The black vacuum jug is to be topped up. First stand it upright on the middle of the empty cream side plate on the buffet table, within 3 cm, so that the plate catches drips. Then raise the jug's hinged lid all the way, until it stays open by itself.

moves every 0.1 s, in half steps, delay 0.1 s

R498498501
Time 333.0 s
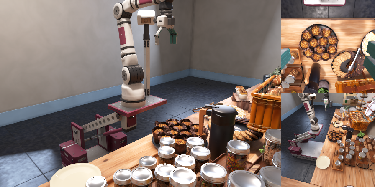C516 R532524560500600500574500568120e472478621

R505502489500502500500
R517512471500504500500
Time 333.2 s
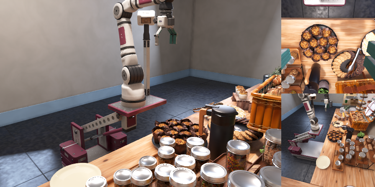C516 R533525559500600500574500567120e472478620

R528524449500508500500
R536532433500510500500
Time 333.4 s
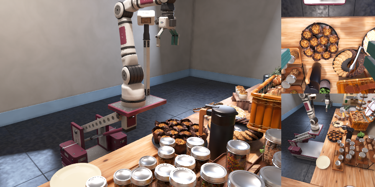C516 R536528554500600500576500565120e475476616

R541536422500512500500
R543538419499512498500
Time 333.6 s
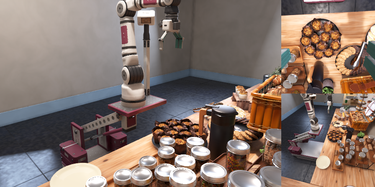C516 R540532545500600501579500562120e480474608

R546538416499512498500
R546538416499514498500
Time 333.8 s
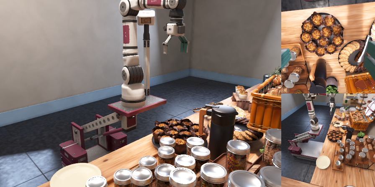C516 R545536536500600501581500558120e486473599

R546538416499514498500
R546540416499512498500
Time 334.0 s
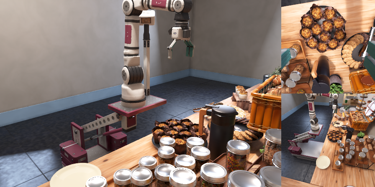C516 R550541527500600501585500553120e491473590

R545538417497512500500
R545538417497514500500
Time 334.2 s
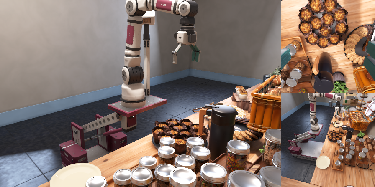C516 R555545518500600501587500550120e496474581

R545538417499514498500
R546538416499512498500
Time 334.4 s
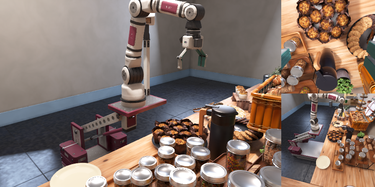C516 R560550509500600501589500545120e501476571

R546540416499512498500
R545538417497514500500
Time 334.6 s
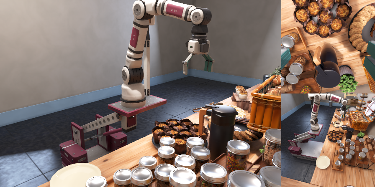C516 R565555499500600501591500541120e507480562

R546538419497514500500
R547538418499512498500
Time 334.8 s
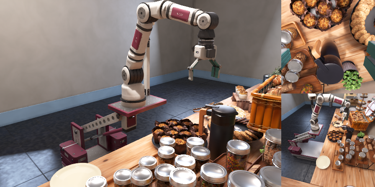C516 R571559490499600501593500536120e512485554

R545538417499512498500
R543536421499512498500
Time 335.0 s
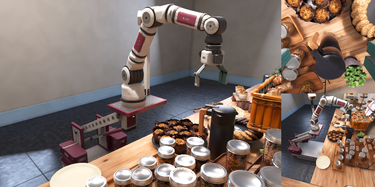C516 R575564481499600501595500532120e518491546

R537530435497510500500
R528522449497508500500
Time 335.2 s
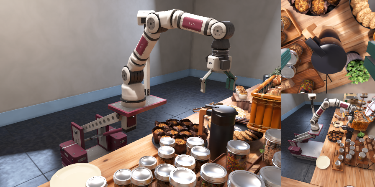C516 R580568474499600501596501528120e523498539

R515510470
R505502489499502498500
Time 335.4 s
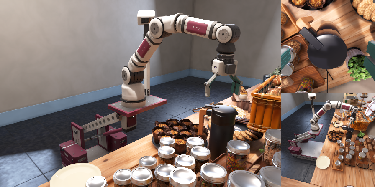C516 R582569470499600500596501526120e526502536

R500496500
hold
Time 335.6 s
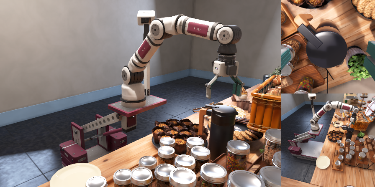C516 R582570469500600500597500526120e526502536

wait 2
R498494501
R497492502
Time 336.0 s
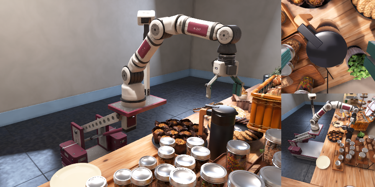C516 R582569469500600500597500526120e526502536

R497492502
hold
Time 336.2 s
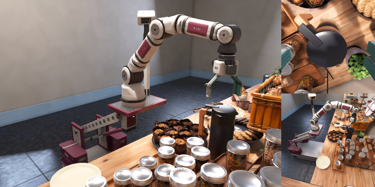C516 R582569469500600500597500526120e525501536

hold
R500510490
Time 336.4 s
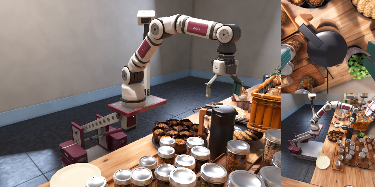C516 R582569469500600500597500526120e525501536

R504526478
R503550473
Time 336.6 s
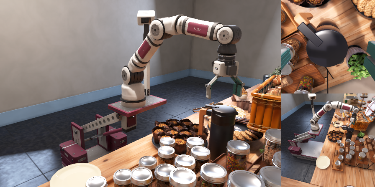C516 R582572467500600500597500526120e527504534

R502566479
R501572487
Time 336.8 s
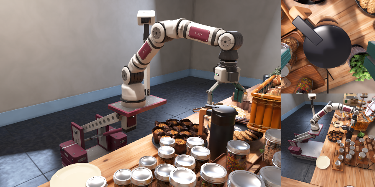C516 R583579464500600500597500526120e528507531

R499564496
R498550501e498510490
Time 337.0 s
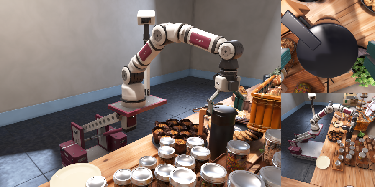C516 R583587464500600500597500526120e529509530

R498536501
R500518503499500498500
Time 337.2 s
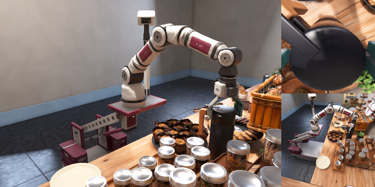C516 R583592464500600500597500526120e528510529

R500504503
hold
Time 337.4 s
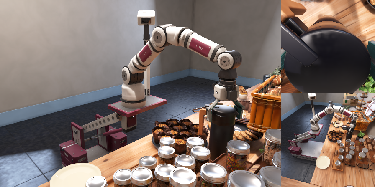C516 R583593464500600500597500526120e528510529

R498496501500500500460
R498496501500500500460
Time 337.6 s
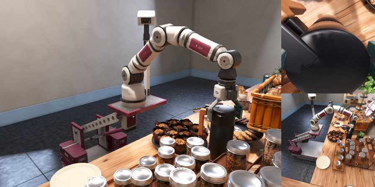C516 R583593464500600500597500526118e528510529

R498496501500500500460
R498496501500500500474
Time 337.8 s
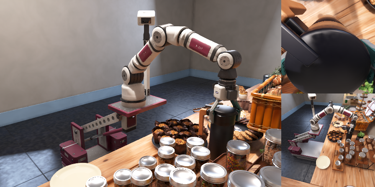C516 R583593464500600500597500526093e528510529

hold
hold
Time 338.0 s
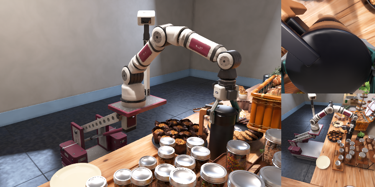C516 R583593464500600500597500526093e528510529

hold
hold
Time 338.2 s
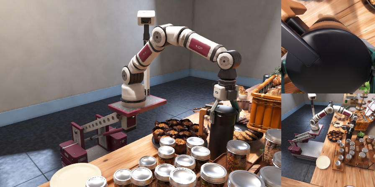C516 R583593464500600500597500526093e528510529

R501476502
R501454502
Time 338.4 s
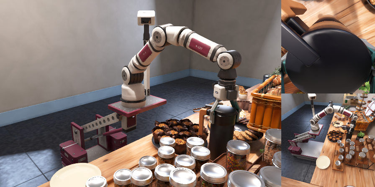C516 R583592464500600500597500526093e528510529

R498420501
R497390502
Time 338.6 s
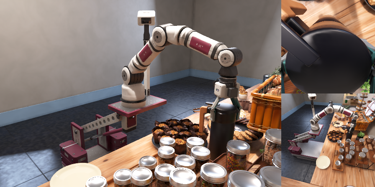C516 R583586464500600500597500526093e528508530

R489380505
R479384508
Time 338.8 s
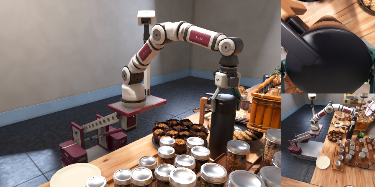C516 R582574464500600500597500526093e527506532

R453400513
R431414519
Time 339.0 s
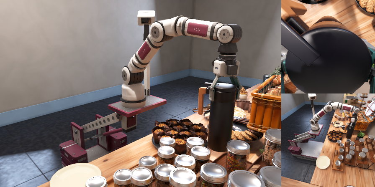C516 R578564465500600500597500526093e524502534

R411432523
R405446525
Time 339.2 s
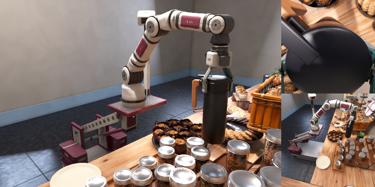C516 R569557468501600500597499526093e517495539

R401456523
R396460519
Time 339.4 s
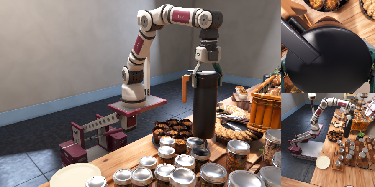C516 R558554470501600500597499526093e510490544

R395466510
R394470501
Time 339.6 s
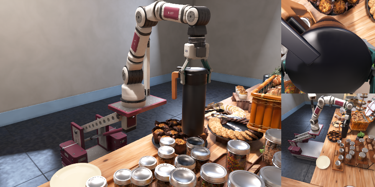C516 R547551471501600500597499526093e505486548

R393476494
R393480490
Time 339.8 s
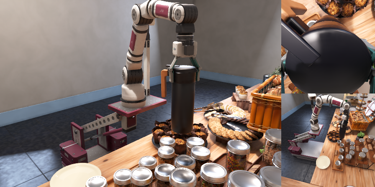C516 R536550471501600500597499526093e500484551

R393484482
R395486479
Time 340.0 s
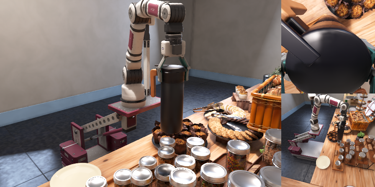C516 R524549469501600500597499526093e496483552

R396492477
R395496476
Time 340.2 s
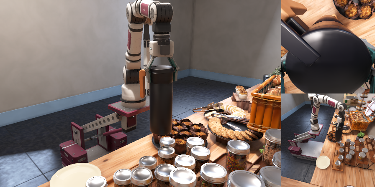C516 R513550466501600500597499526093e493482552

R396498473
R397500472
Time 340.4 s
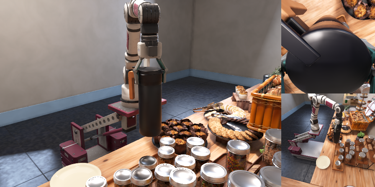C516 R501551463501600500597499526093e490483550

R400504472
R399508471e463514472
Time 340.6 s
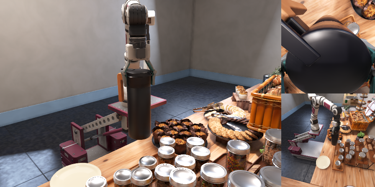C516 R490552460501600500597499526093e487484547

R402510471
R401512470
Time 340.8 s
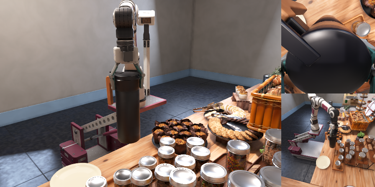C516 R479555457501600500597499526093e482486544

R402516468
R405518469
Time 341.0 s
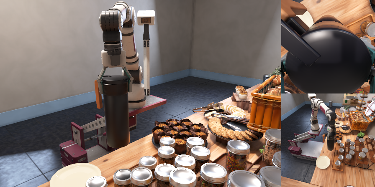C516 R468558453501600500597499526093e479489539

R405518469498500501500
R403518470
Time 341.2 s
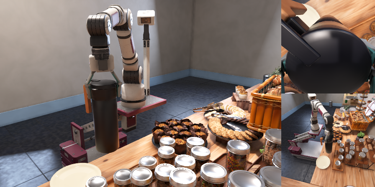C516 R458561449501600500597499526093e474493535

R405522469
R411528470
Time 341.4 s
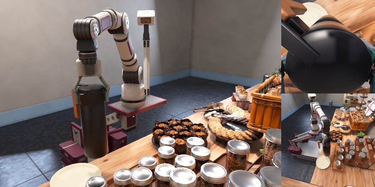C516 R448565445500600500597500526093e470497530

R425546477
R446560486
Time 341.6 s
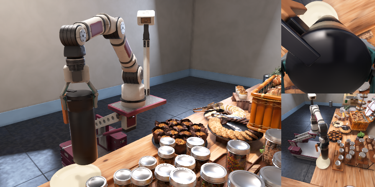C516 R438571442500600500597500526093e465503526

R475556493
R492540499
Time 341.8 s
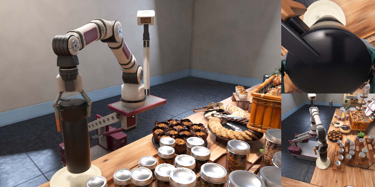C516 R435579441500600500597500526093e463506524

R502514503
R501496504
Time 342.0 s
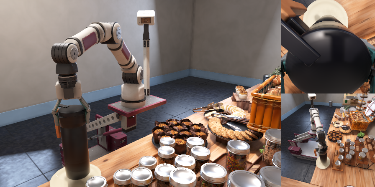C516 R435583441500600500597500526093e463506523

hold
hold
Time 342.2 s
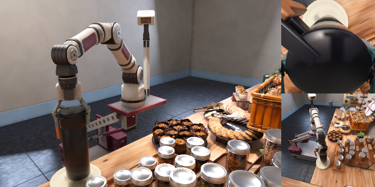C516 R435582441500600500597500526093e463506523

hold
hold
